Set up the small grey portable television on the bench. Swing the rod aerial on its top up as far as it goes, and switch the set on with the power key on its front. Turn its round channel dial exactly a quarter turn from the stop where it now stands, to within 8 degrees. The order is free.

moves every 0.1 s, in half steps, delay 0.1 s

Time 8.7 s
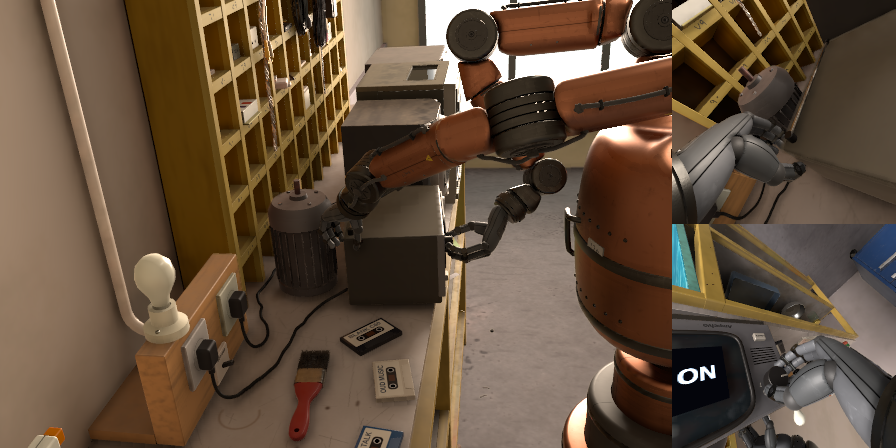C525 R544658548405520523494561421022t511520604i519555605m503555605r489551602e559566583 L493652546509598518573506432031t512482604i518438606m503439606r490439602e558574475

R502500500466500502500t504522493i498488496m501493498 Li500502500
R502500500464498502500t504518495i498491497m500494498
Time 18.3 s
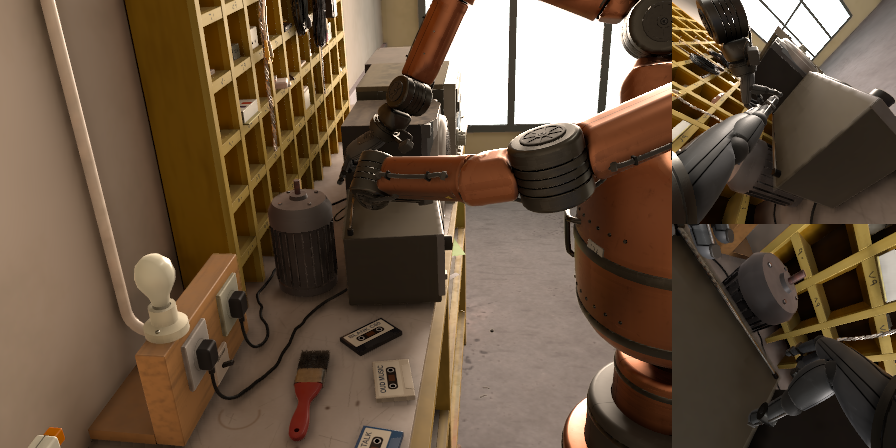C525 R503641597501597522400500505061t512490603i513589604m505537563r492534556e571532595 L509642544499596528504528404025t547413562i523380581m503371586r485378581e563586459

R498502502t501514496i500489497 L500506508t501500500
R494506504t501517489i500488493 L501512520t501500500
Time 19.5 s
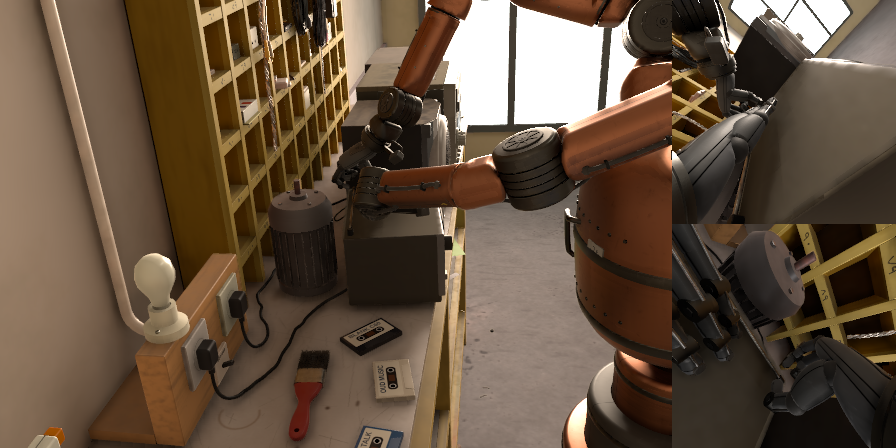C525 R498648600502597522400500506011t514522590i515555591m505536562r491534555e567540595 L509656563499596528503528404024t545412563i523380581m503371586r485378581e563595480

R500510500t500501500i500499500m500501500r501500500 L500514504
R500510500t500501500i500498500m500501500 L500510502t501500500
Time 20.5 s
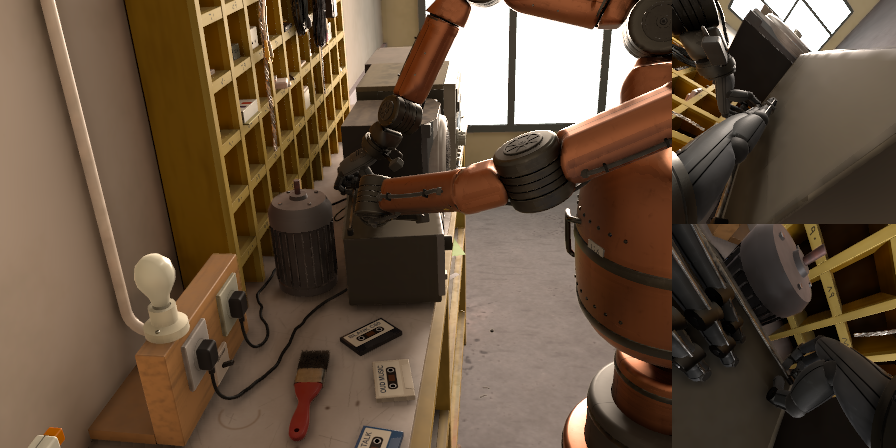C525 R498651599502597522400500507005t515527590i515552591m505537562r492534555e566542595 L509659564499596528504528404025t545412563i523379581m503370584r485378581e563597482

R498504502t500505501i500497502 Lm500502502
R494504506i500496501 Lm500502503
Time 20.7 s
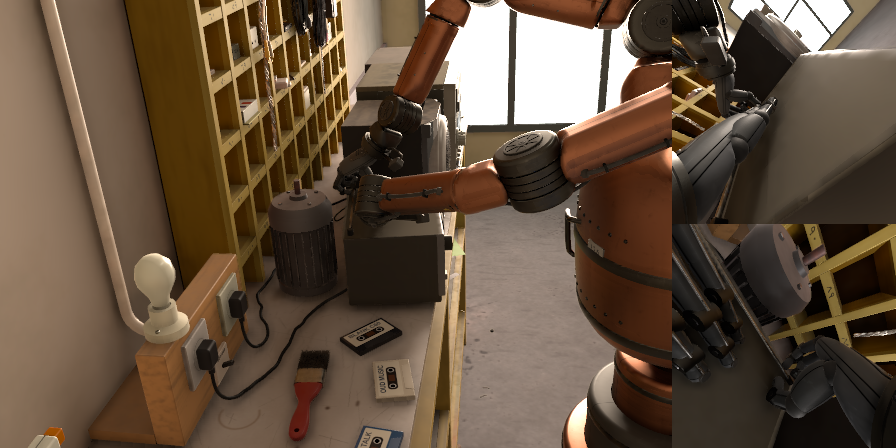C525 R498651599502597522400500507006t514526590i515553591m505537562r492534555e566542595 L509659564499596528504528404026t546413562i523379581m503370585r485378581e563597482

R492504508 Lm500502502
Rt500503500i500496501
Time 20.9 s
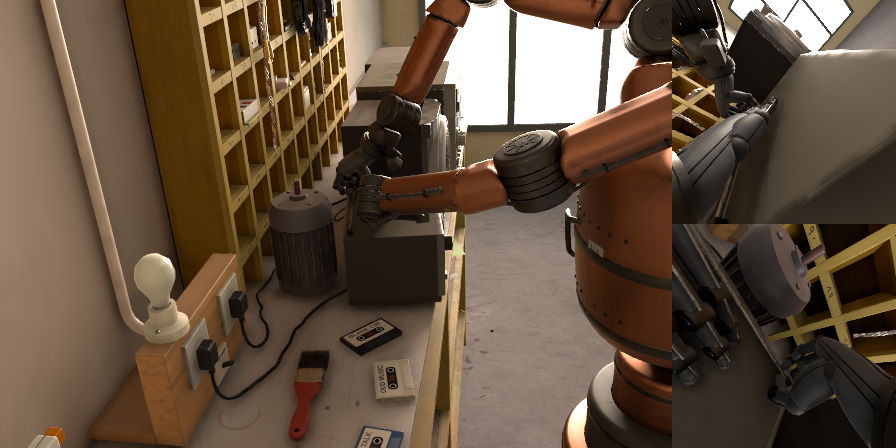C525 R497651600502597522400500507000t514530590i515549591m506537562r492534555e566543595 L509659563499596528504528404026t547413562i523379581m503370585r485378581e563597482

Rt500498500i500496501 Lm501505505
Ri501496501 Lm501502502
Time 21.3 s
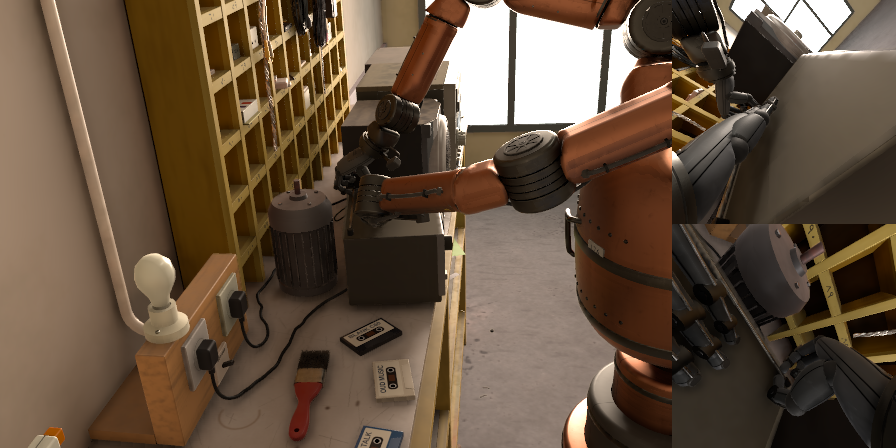C525 R497651600502597522400500507000t515528590i516545591m506537562r492534555e566543594 L509658564499596529504529404025t547413562i523379581m504372587r485378581e563597482

Rt501512495i501492495m500500498r500500498 L502504500m500501500
Rt502518490i503488490m500500497 Lm500501500
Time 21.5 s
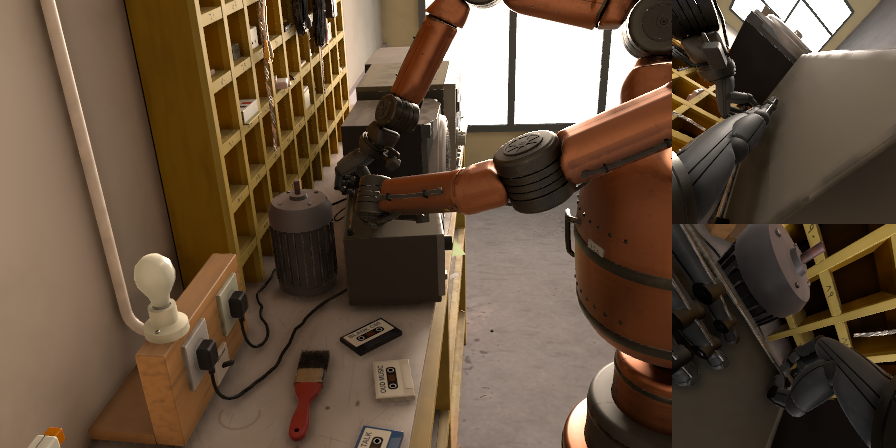C525 R497651600502597522400500507000t515529590i516543590m506537562r492534555e566543594 L509659564499596529504529404025t547413562i523379581m504372587r485378581e563597482

Rt502517490i502487491r500500497 L500508500m500501500
R500498502t502516490i502488491m500500497 L500510500m501501499
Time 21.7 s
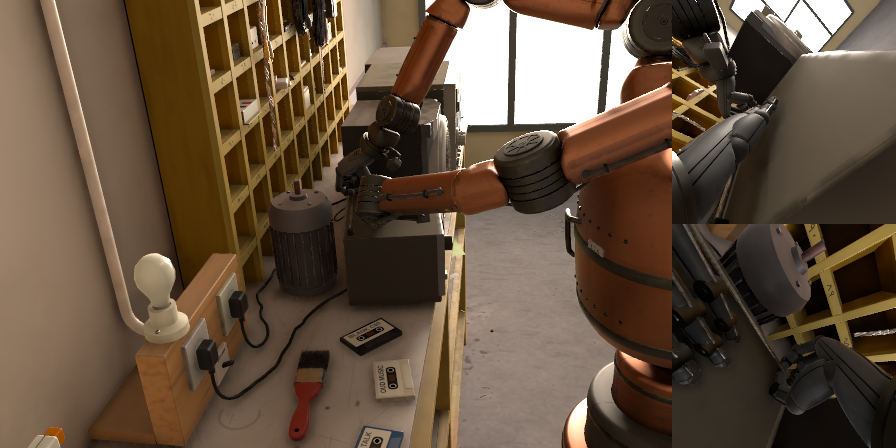C525 R497651600502597522400500507000t515533588i517541589m506537560r492534554e566543595 L509659564499596529504529404025t547413562i523379581m503371586r485378581e563597481

R498494502t502516491m500500497r500500498 L500512500m501505503
R498490502t503517491i503487491r500500498e504494508 L500516498m501502500
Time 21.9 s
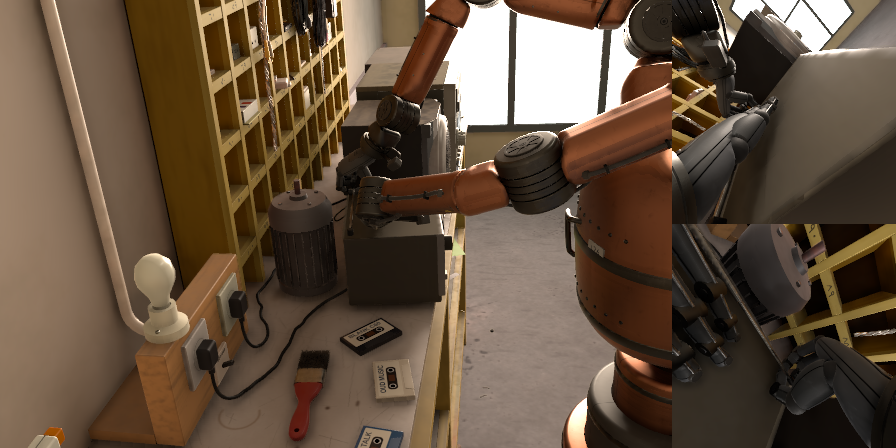C525 R497651600502597522400500507000t515533589i517541589m506537559r492534552e566543595 L509659563499596529504529404026t547413562i523379581m504370585r485378581e564597482

R496486502t503517490i503486490m500500497r500500498e504492506 L502516498i500501501m501504502r500501501
R496484502t503517489i503485489r500500498e504488498 L502516498i500501502m500503500
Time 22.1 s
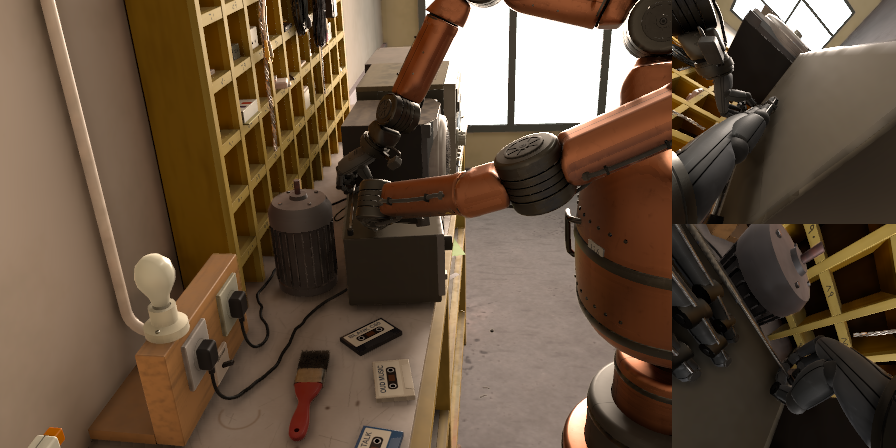C525 R497650600502597522400500507000t515534589i516541590m506537557r492534551e566543595 L509660563499595530504530405027t547413562i523378579m504369582r485377579e564598482

R496482500t503518488i504485488m500500498r500500498e502486494 L500516498i500501502m500504503
R496482500i504485487m500500498r500500498e504484496 Li500502503r500502503
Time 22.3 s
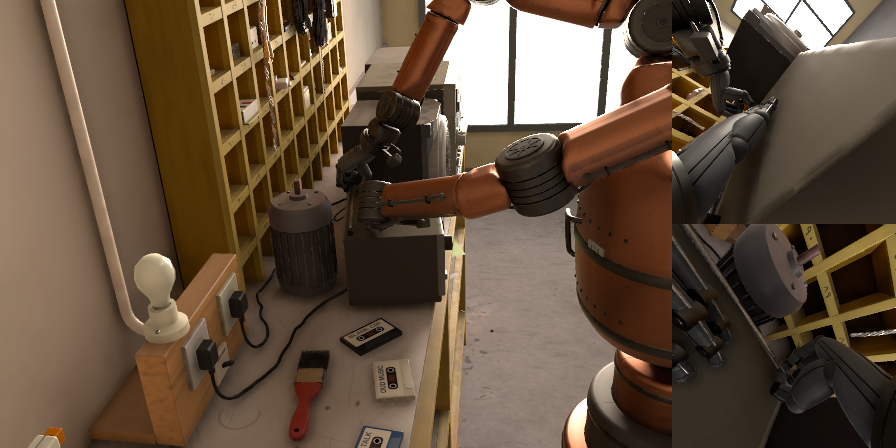C525 R497649600502597522400500507000t515534590i517541591m506537555r492534550e567542595 L509661563499595530504530405028t547413562i523376577m504368580r485375578e564598482

R496476500m500500498r500501498e504482494 L500512500i500505506m500505506
R498466498i504484487m500501498e507472490 Lm500505507
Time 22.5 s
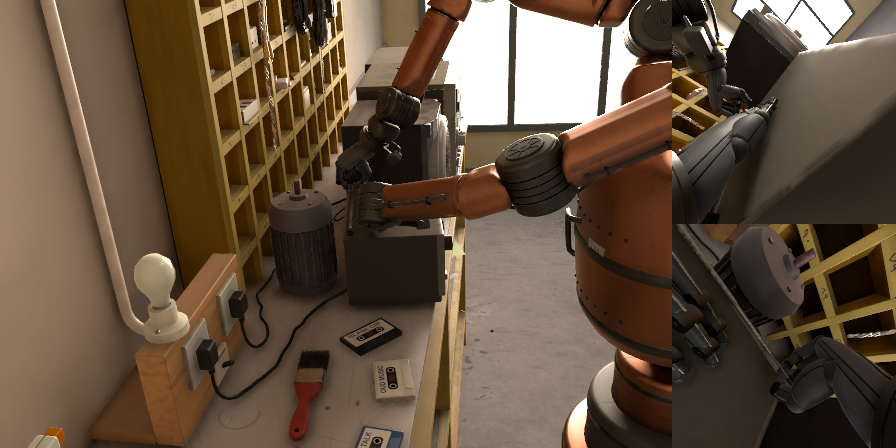C525 R497646600502597522400500507000t514534590i516541591m506537554r492534549e567539595 L509661563499595530503530405028t547413562i523376577m504368579r485375577e564598483

R498462496r500501499e507468484 L502512498i499506507m500506508r500505506
R496468496504500500500r500501499 Lm500506508r500506507
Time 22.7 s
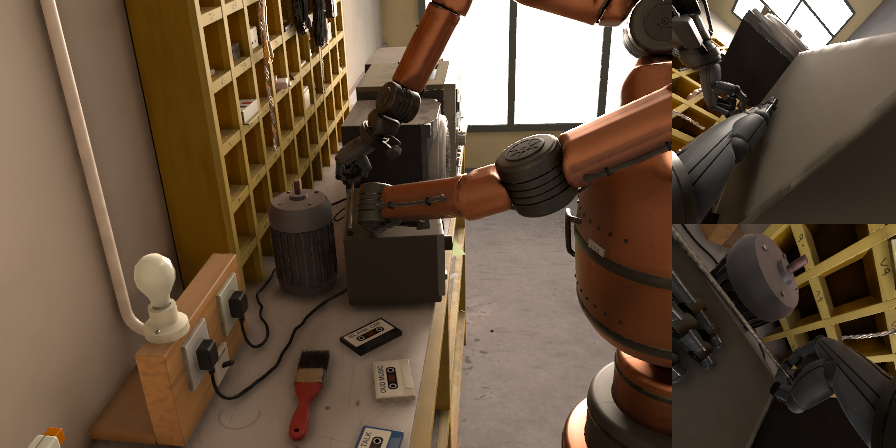C525 R497643600502597522400500507000t514534590i516541591m506537553r492535548e568538594 L509661563499595531503531405028t547413562i523376577m504368580r485375578e564599483

R496480498t504519487 Lm500506508
Rr500501499 Li500506507m500507509r500506508
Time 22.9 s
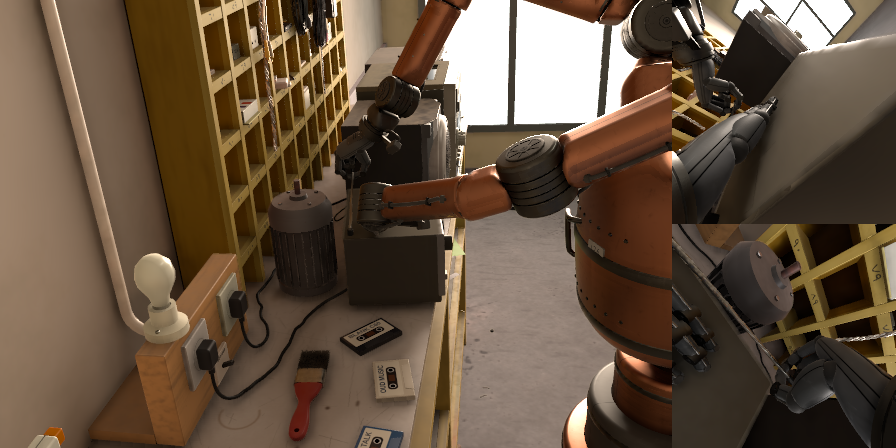C525 R497641599502597524400500507000t514534590i516541591m506538553r492535548e568535592 L509661563499595531504531405028t547413562i522377578m504369581r485376579e564599482

Ri504484486 Li500507508r500507508
Lm500507509
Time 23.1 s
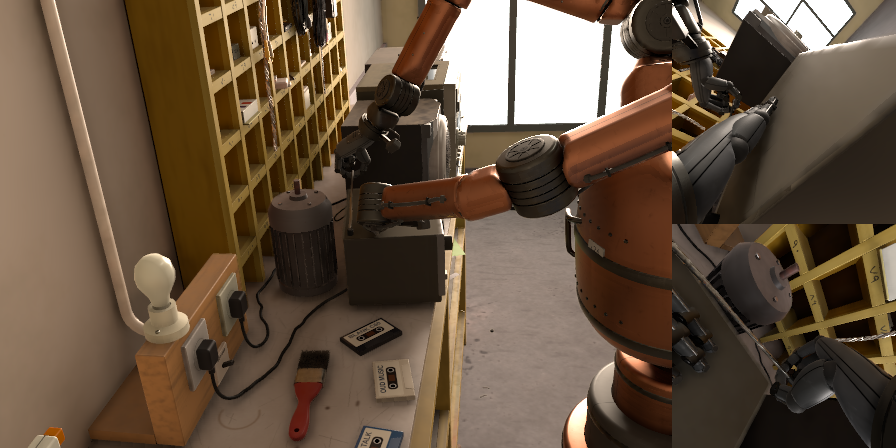C525 R497640599502597524400500507000t514534590i516541591m506538553r492536547e568534591 L509661563499595531504531405028t547413562i523377578m504368581r485376579e564599482

Li500508509r500508508
R496498502502500504500t503517489i503487488r500500501 L500516498m500507509
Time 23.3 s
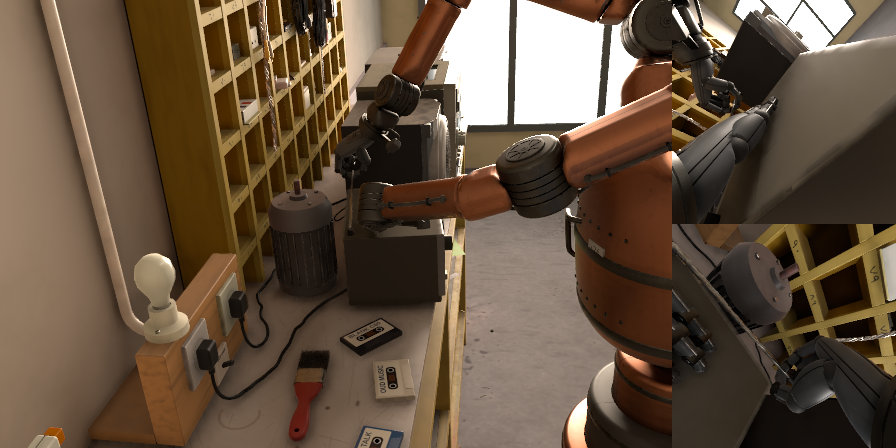C525 R497640599502597524400500507000t514534590i516541591m506538553r492536547e568534591 L509660563498595531503531405027t547413562i523378579m504369582r485377580e564599482

R496500502502500508500t501506496i501498495m500500503r500499504 Li499508509r500507508
R494502502503500516500t500493500i498512500m500499504 Lm500508510r500507508
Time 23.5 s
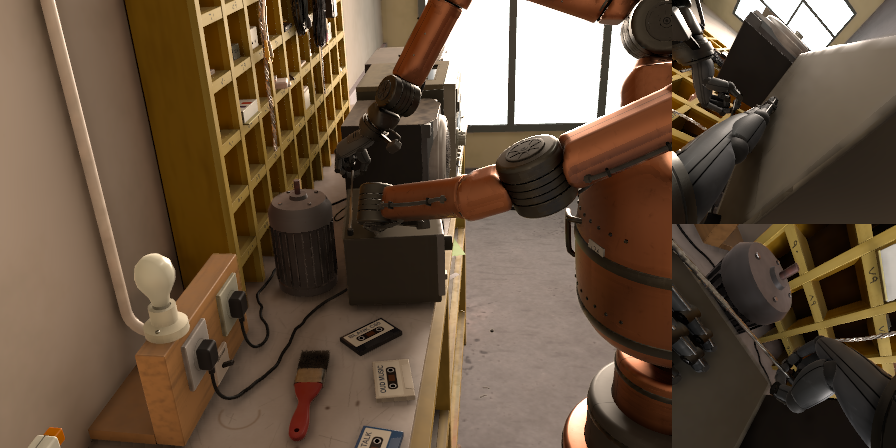C525 R497640599500597525400498507000t514534590i516541591m506538553r492536547e568534592 L509660563498595531503532405027t547413562i523378580m504369583r485377580e564599482

R490506503503502524500t500487502i498517501m500499508r500497506 Lm500509510
R486506503504502532500r500499506 Li499507507m500508509
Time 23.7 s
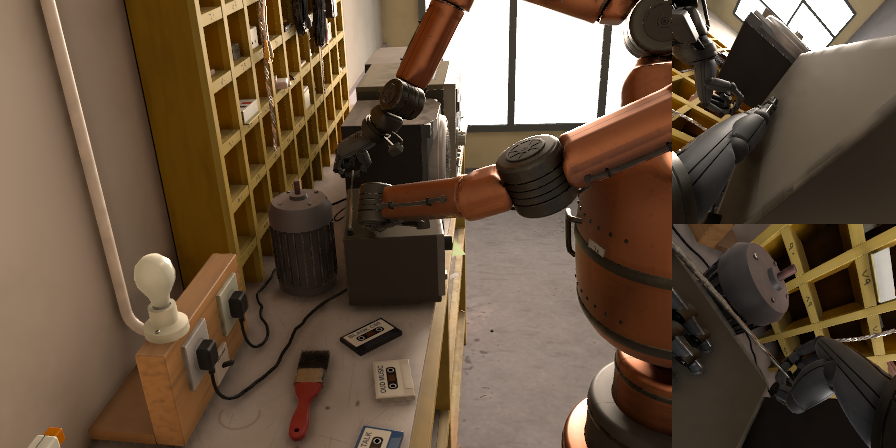C525 R496640600494596526401491507000t515532590i516546590m506537556r492535550e569536596 L509660563498595532503532405027t547413562i523378580m504369584r485377581e564599482

R484506503504502536500t500491502m500500505 Lm500509509r500508508
R482502501506502536500t500497499 L502518498m500508508
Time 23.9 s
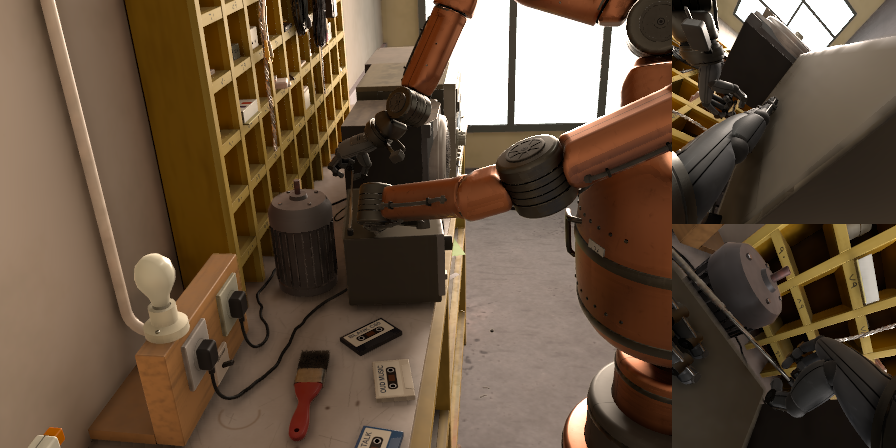C525 R494641600482594528403479508011t514523592i515556592m506537560r492533554e570539601 L509660564498595532503532405026t547413562i523379581m504370584r485378581e564599482

R480496499506500536500 Li499508508
R482486495508498536500 L500520498m500510510r500507507
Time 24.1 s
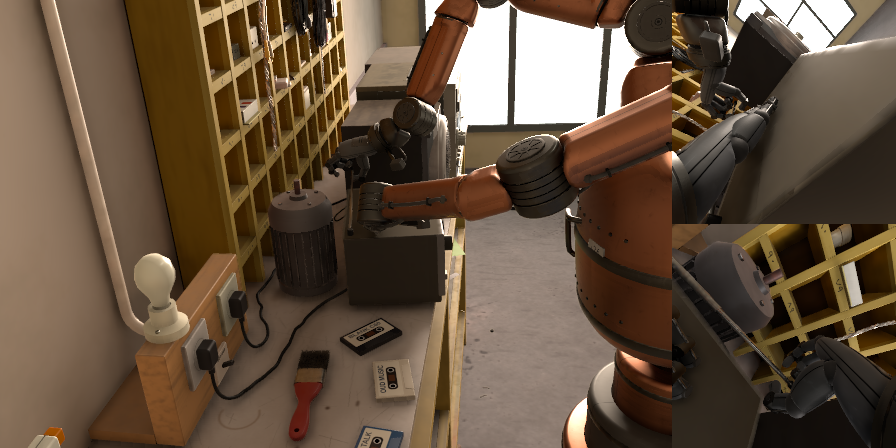C525 R492640600470590530406466508013t515521591i515558592m506537562r492534556e570543604 L509660564498595532503532405026t547413562i522379581m504370584r485378582e564599482

R486472493512498533500
R489458487518496529500 L502520498
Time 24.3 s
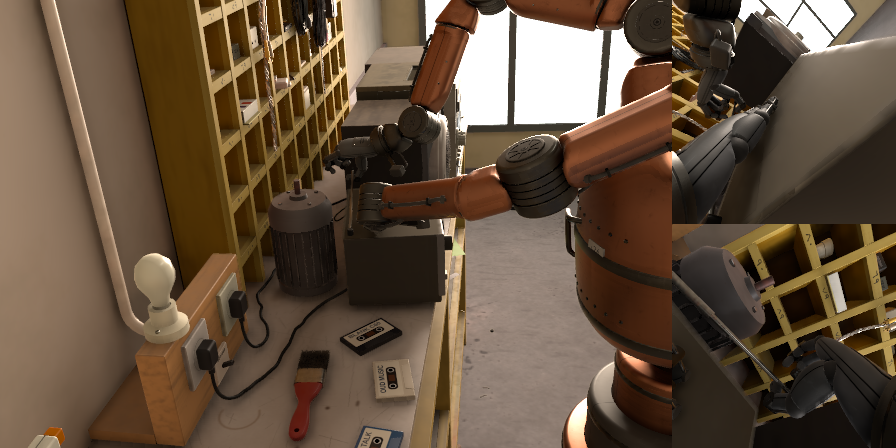C525 R490638600458585533411454506013t514521591i515558592m506537562r492534556e570547605 L509660564498595532503532405026t547413562i523379581m504370585r485378582e564599482

R493446478521492523500 Lm500510510
R494438470525488519500e501476490
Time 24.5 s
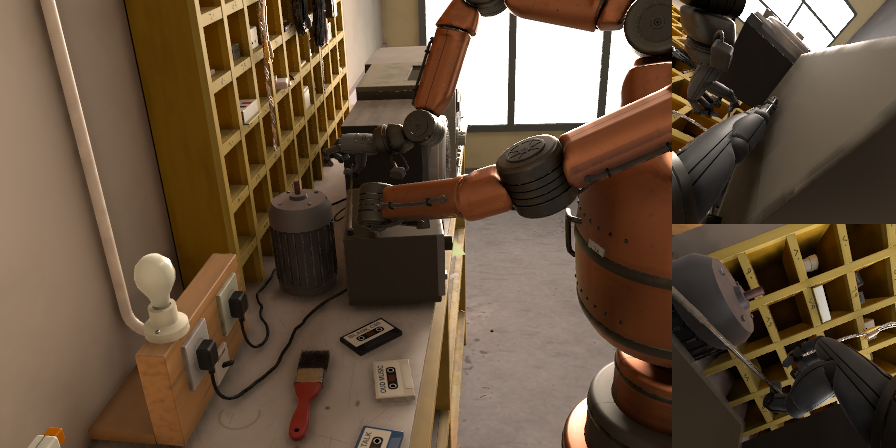C525 R489633598449577538417445501014t514521591i515558592m506537562r492534556e569547605 L509660564498595532503532405026t547413562i522380581m504370585r485378582e564599482

R496434464527484517500
R496436458529482512500 Lr500507506
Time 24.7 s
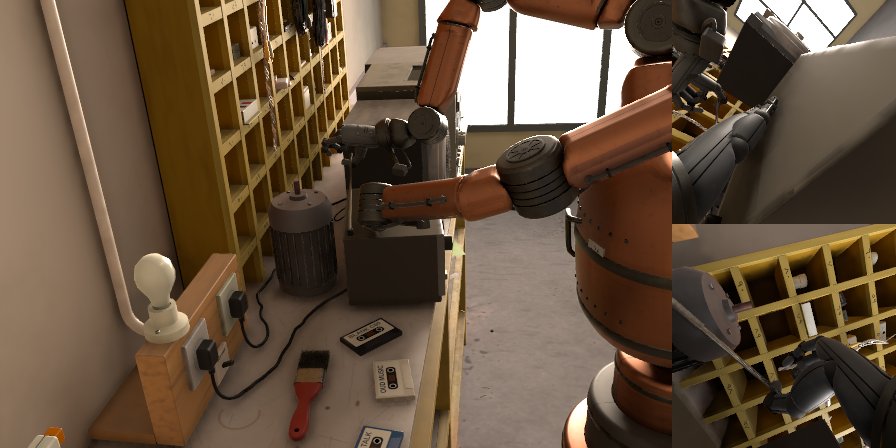C525 R489626595442570542421440491014t514521591i515558592m506537562r492534556e569545603 L509660564498595532503532405026t547413562i522380581m504370585r485378582e564599482

R495438452529482510500t500500499 Lm500511511
R493440442528482504500 L500520500
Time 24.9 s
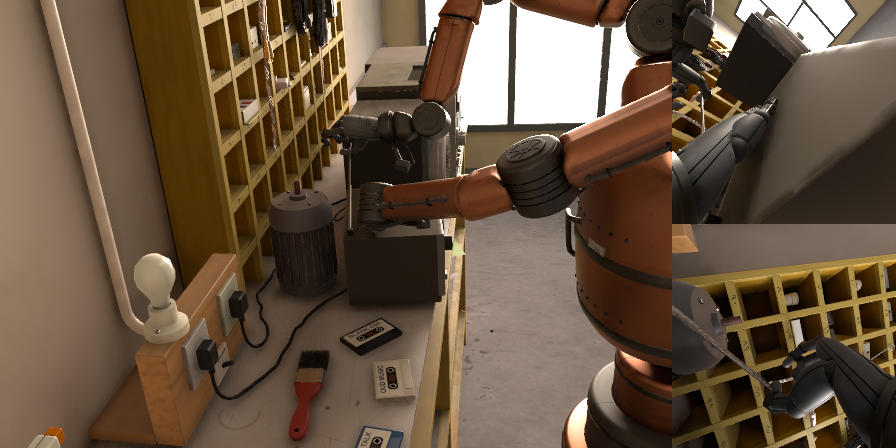C525 R488619591436562545425438479014t514521591i515558592m506537562r492534556e570541602 L509660564498595532503532405025t547413562i522380581m504371585r485379582e564599482

R492440432530484496500 Lr500506506
R492444422532490492500t500501500 L502520498
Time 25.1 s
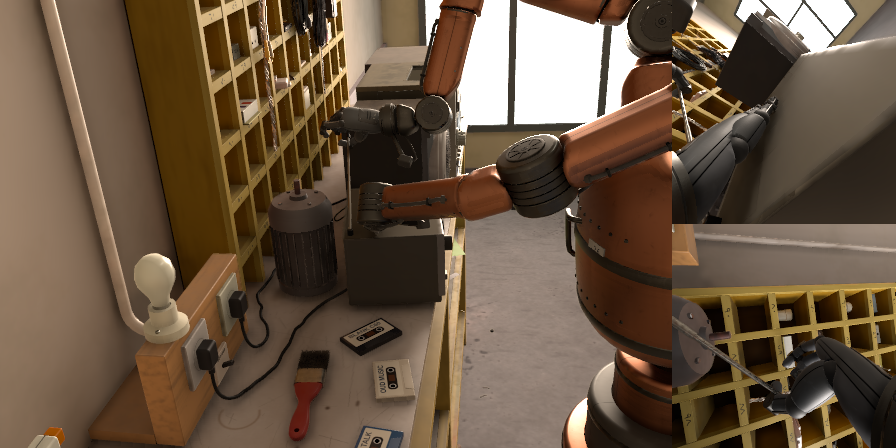C525 R488612585432557547427439468014t514520590i515558592m506537562r492534556e570537598 L509660564498595532503532405025t547413562i523380582m504371585r485379582e564599482

R489450414534496492500
R489458412532500494500t501501500 Li500507507
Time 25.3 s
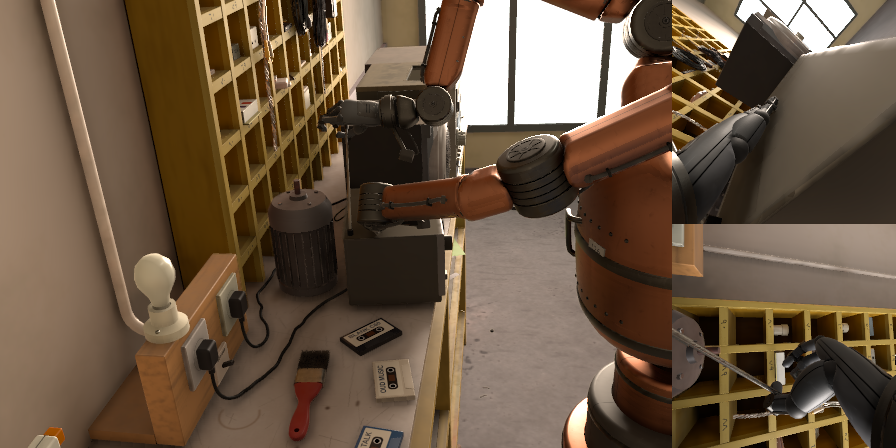C525 R487606577432553551427446459014t513520590i515558592m506537562r492534556e570531593 L509660564498595532503533405025t547413562i522380582m503371585r485379582e564599482

R489468416530500496500
R490480426526500497500
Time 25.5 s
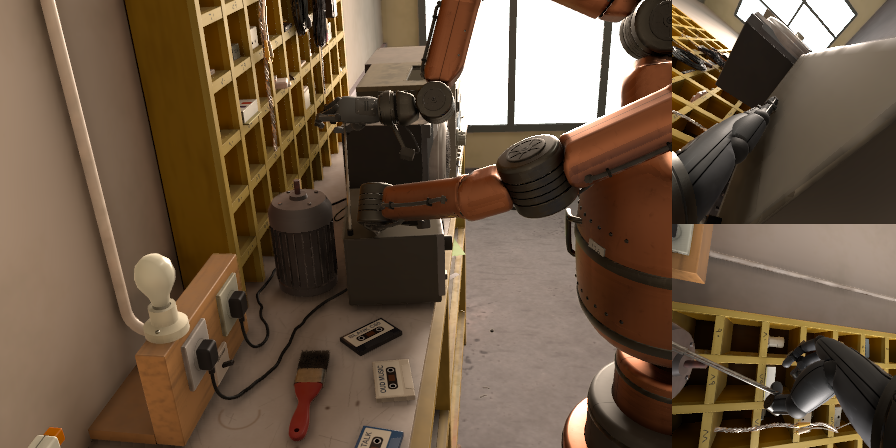C525 R487601568433547557426452453014t513520591i515558592m506537562r492534556e569528586 L509660564498595532503532405025t547413562i522380582m503371585r485379582e564599482

R491490440520500497500e492502456 Li500506506
R492496458514502497500t502502500
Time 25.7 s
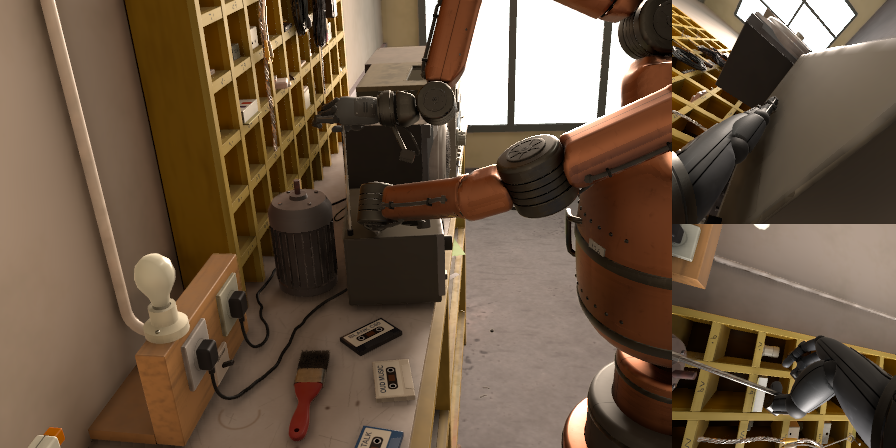C525 R487599560433542561426457448014t513520591i515558592m506537562r492534556e568527579 L509660564498595532503532405025t547413562i522380582m503371585r485379582e564599482

R493498474510502499500 Lm501511511
R493502486 Lr500505506
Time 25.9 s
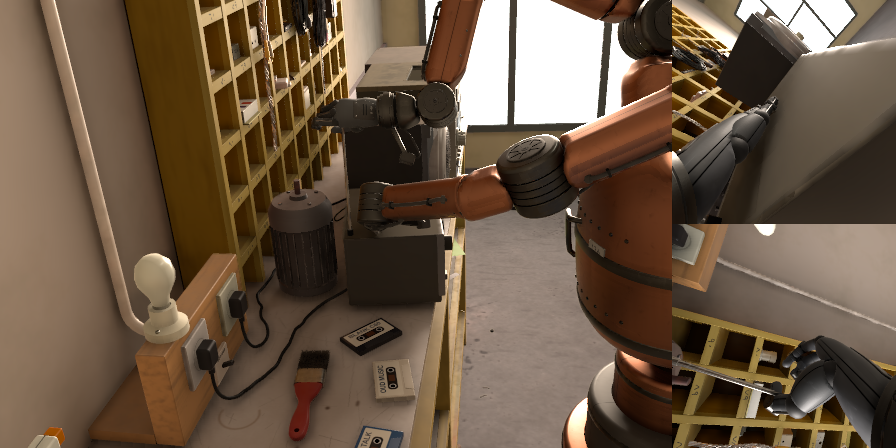C525 R486598557433540563425460447015t513520591i515558592m506537562r492534556e568527576 L509660564498595532503532405025t547413562i522380582m503371585r485379582e564599482

R493502488t502503499
R493502490 Lr500506507
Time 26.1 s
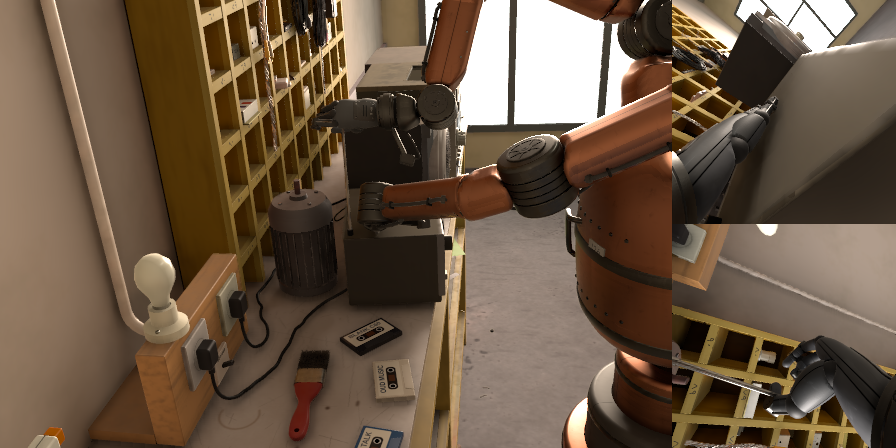C525 R486598557433539564426460446016t513519591i515558592m506537562r492534556e568528575 L509660564498595532503532405025t547413562i522380582m504371585r485379582e564599482

Rt503504498 Lm501511510r500506506
R494502492500500498500t503505498 Li500505506r500505505
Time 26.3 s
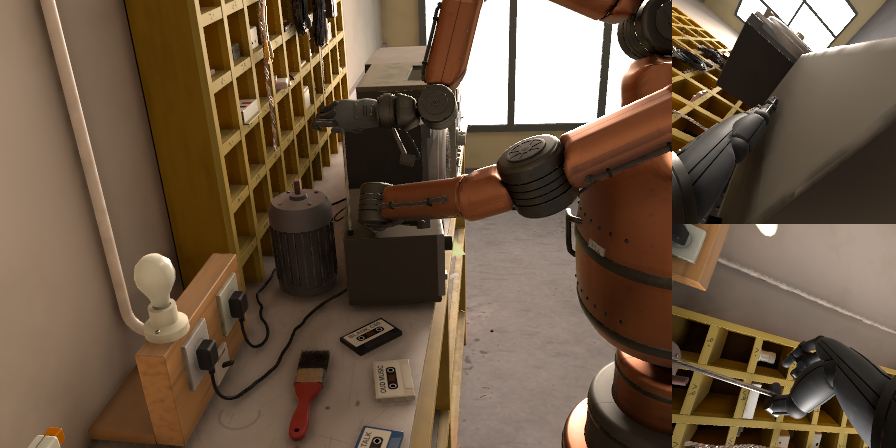C525 R486598557433538564426460446016t513519591i515558592m506537562r492534556e568528575 L509660564498595532504533406025t547413562i523380582m504371586r485379583e564599482

Lr500505505
Li499505505
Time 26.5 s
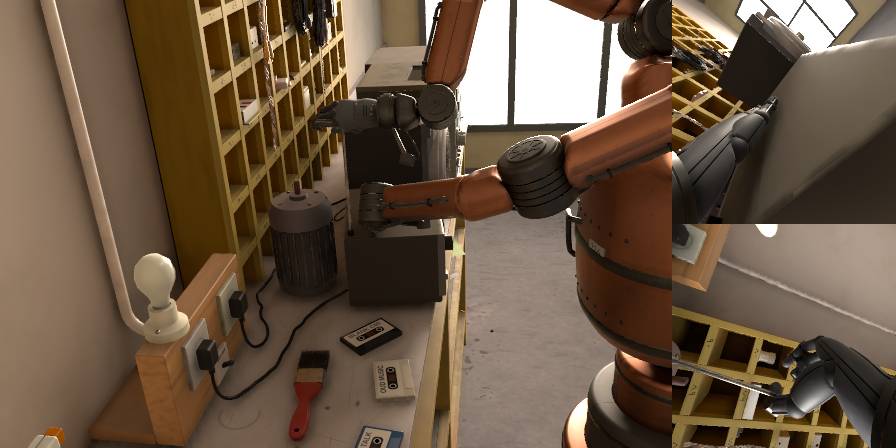C525 R486598556433538563426460446015t514519591i515558592m506537562r492534556e568528575 L509660564498595533504533406025t547413562i523380582m504371586r485379583e564599482

Li499505505
R494502492t502506499 Li499504504
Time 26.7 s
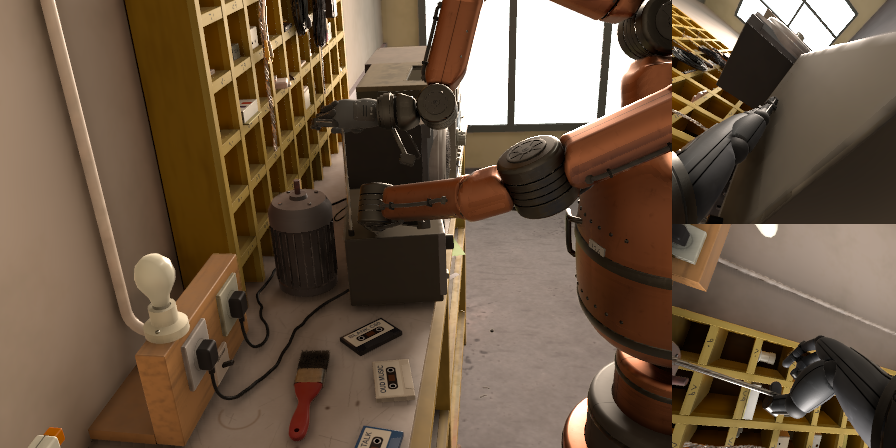C525 R486598556433538563426460446015t514519590i515558592m506537562r492534556e568528575 L509660564498594533503533406025t547413562i523380582m504371586r485379583e564599482

Li499505505m500510510r500504504
hold
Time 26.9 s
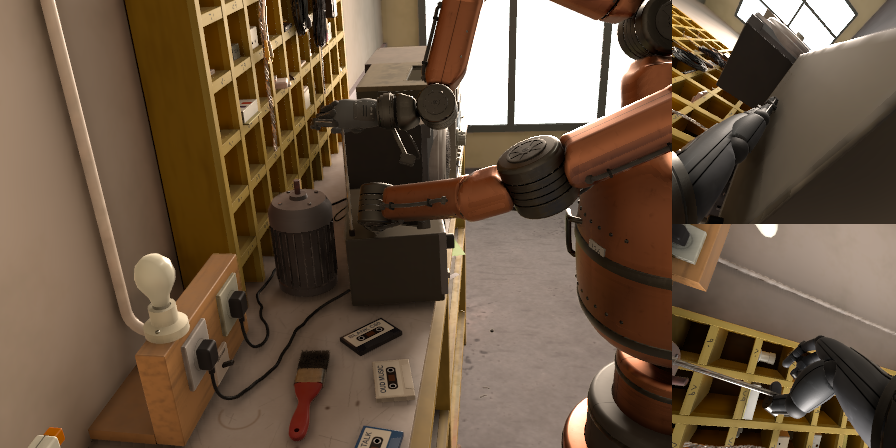C525 R486598556433538564426460446015t514519591i515558592m506537562r492534556e568528575 L509660564498594533503533406025t547413562i523380582m504371585r486379583e564599482

hold
Rt502507498
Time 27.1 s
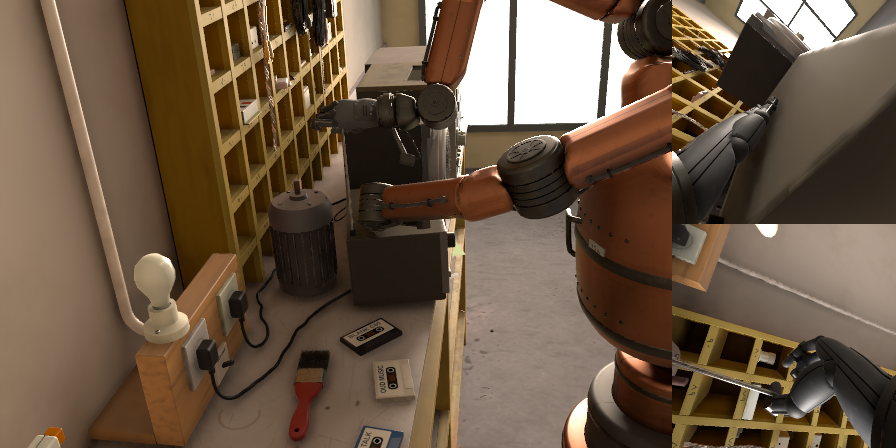C525 R486598556433538564426460446015t514520591i515558592m506537562r492534556e568528575 L509660564498594533503533406025t547413562i523379581m504371585r486379583e564599482

Lr499504504
Li498506506m499511511
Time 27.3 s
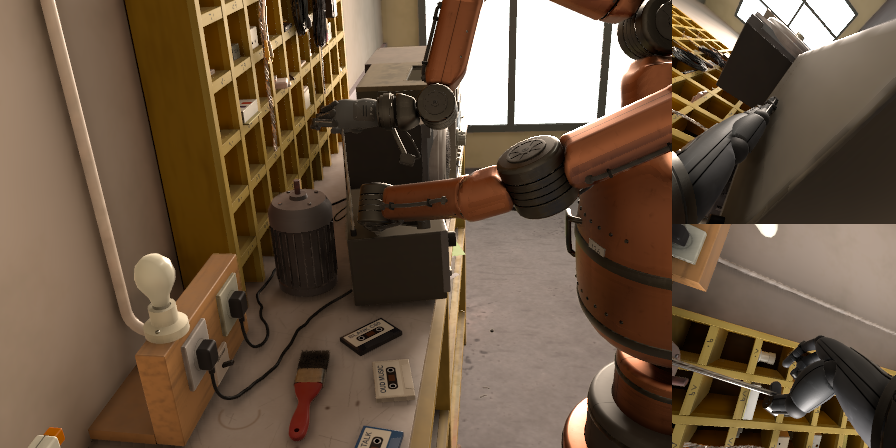C525 R486598556433538564426460446015t514520591i515558592m506537562r492534556e568528575 L509660564498594533503533406026t547413562i523379581m504371585r486379583e564599482

Rt502507498
Lr499503504
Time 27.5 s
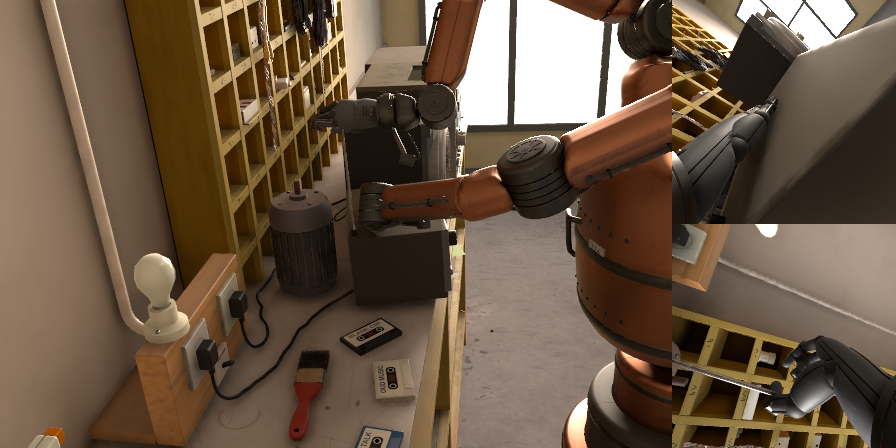C525 R486598556433538564426460446014t514520590i515558592m506537562r492534556e568528575 L509660564498594533503533406026t547413562i523379581m504371585r486379583e564599482

Lm500512511
Lr499503503
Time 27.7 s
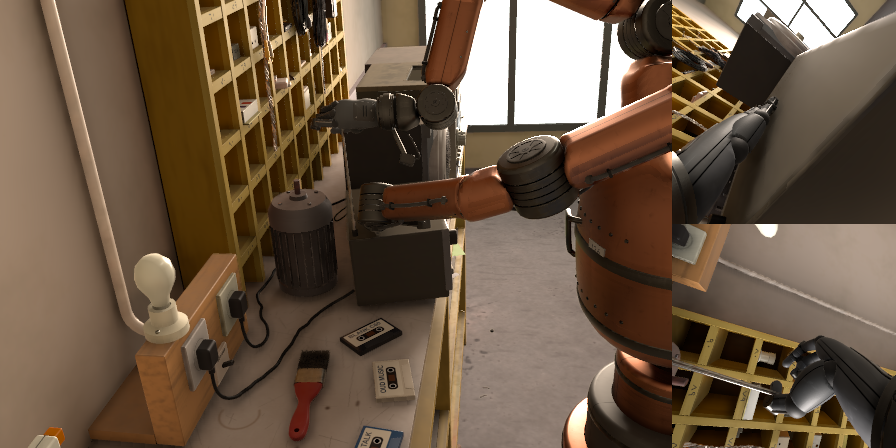C525 R486598556433538564426460446014t514521590i515558592m506537562r492534556e568528575 L509660564498594533503533406026t547413562i523379580m503370585r485379583e564599482

R496504496t502507499
R496506502498500498500 L500520500
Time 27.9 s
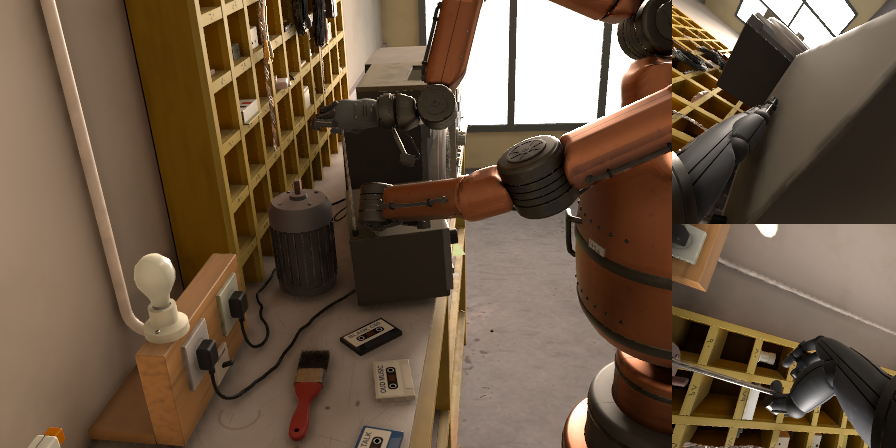C525 R486598556433538563426460446014t514521590i515558592m506537562r492534556e567528575 L509660564498594533503533406026t547413562i523379581m504371585r485379583e564599482

R499502510496500498500 L500518500m500512511
R499492518496502498500 L498516500m500512511
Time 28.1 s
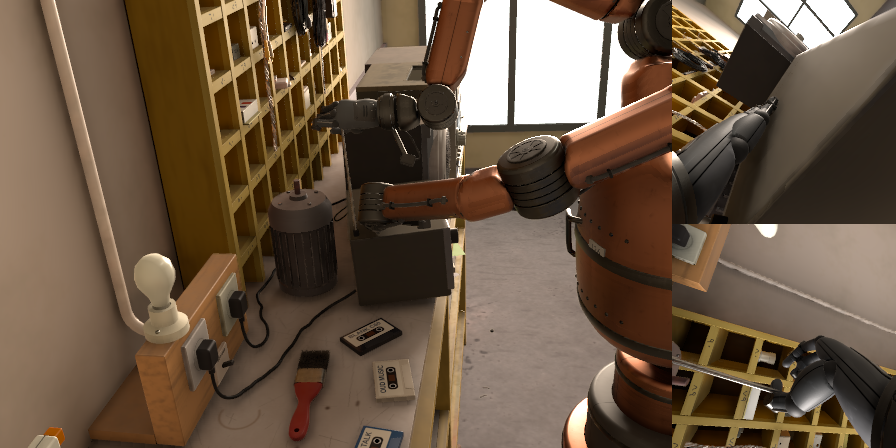C525 R486598557433539563426460446012t515523590i515558592m506537562r492534556e568528575 L509659564498594533503533406025t547413562i523379581m504371586r486380584e564599482

R499478524496502498500t501503499 L498512498i498506506m499512511r499502501
R499456522t500502500 L496506498i497506506r498501500
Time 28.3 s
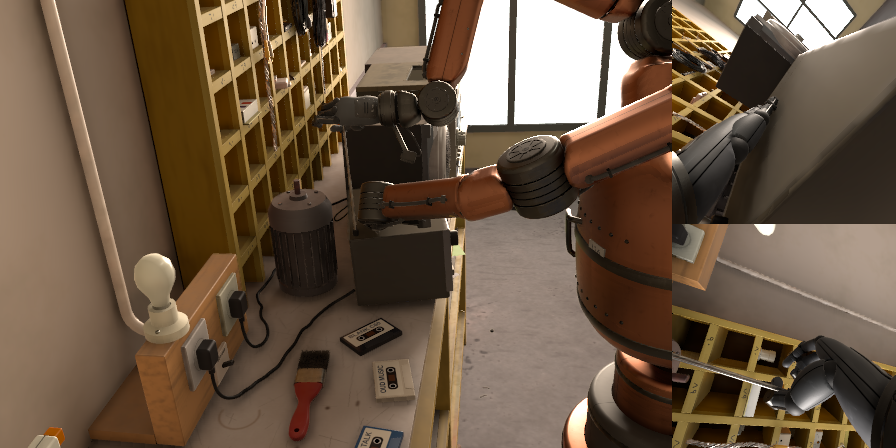C525 R487597559433540563426459447010t516525590i515558592m506537562r492534556e568527576 L510659564498595532502533405024t547413562i523380582m505372586r486380584e564599482

R509442524t499501500 L496498498m498511510r498501500
R538452530t499499501 L498482498i498503503r498501499e494484494
